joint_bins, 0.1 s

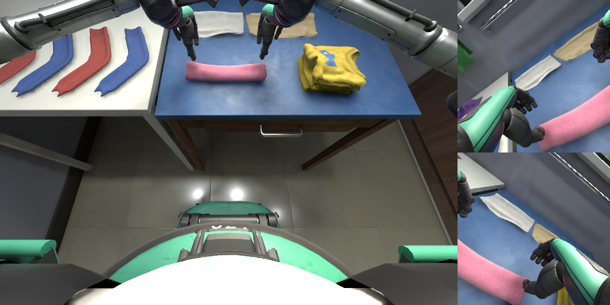R joints 85 40 -75 99 44 -70 62, 627 -99 835, 5 7 -100, 100 1 5, 42, tips 15 18 125, 21 75 125, 4 75 125, -13 76 121, -28 77 110. L joints 90 41 -82 100 46 -68 66, 623 103 834, 5 -6 -100, -100 -1 -5, 42, tips 15 -18 124, 21 -75 125, 4 -75 125, -13 -75 122, -28 -77 109. Torso joints 164. Base. Head 0 56. Camera 163 0 1177, 35 0 -94, 0 -100 0

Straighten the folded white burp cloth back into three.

128 128 128 127 128 128 128 110 128 128 128 128 128 128 128 128 128 128 128 128 128 128 128 128 128 128 127 128 128 128 111 128 128 128 128 128 128 128 128 128 128 128 128 128 128 128 128 129 128 128 128 128
